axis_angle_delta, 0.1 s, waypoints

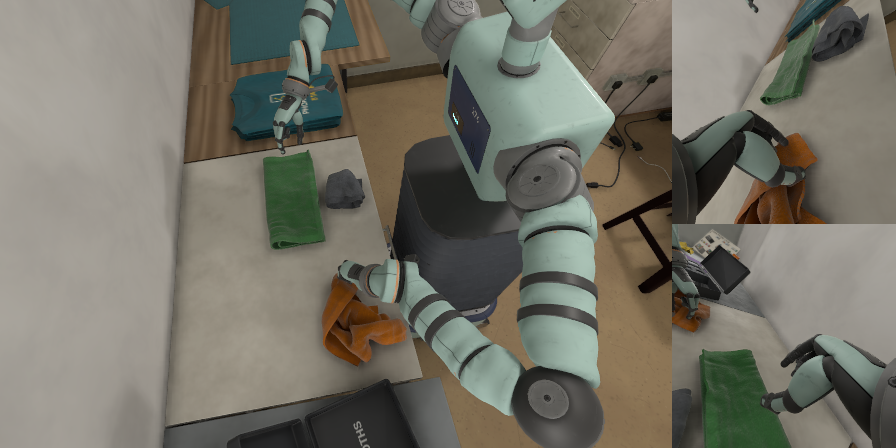R 465 -127 1003, 3 36 -93, 74 62 26, 29, tips 13 11 104, 13 68 105, 5 37 62. L 376 200 872, 4 -4 -100, -74 67 -5, 22, tips 13 -15 105, 12 -63 106, 5 -36 62. Base. Camera 426 501 1648, -4 -51 -86, -98 17 -5

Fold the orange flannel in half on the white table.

right position: 0.0 0.0 0.0; gripper: 2.9; thumb: 0.0 0.0 0.0; index: 0.0 0.0 0.0; middle: 0.0 0.0 -0.1
left position: 0.2 -0.2 -1.3; rotation: -0.23 -0.17 0.96 0.8; gripper: 2.3; thumb: 0.0 0.0 0.0; index: 0.0 0.0 0.0; middle: 0.0 0.0 0.0
base: 0.0 0.0 0.0
